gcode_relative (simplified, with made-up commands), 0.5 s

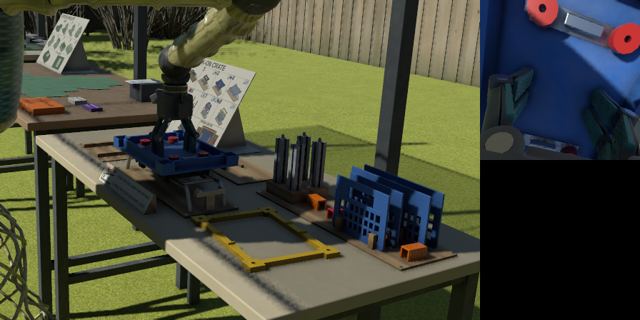R 572 -16 110, 0 0 -100, 100 7 0, 81. Base. Camera -112 -1554 562, 48 83 -27, 87 -49 5

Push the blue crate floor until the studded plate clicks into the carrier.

G91 G1 X0.4 Y0.1 Z7.0 A-0.1 B0.3 C0.1 S80.3
